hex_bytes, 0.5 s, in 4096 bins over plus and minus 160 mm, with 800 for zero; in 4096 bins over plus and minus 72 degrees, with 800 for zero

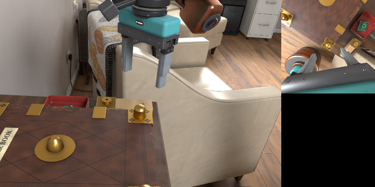R 26 243 479, 0 100 0, -75 0 66, 80. Camera 1184, 4 52 85, 100 -8 0

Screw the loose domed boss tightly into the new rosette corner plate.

7FB7FF7E5800800800467
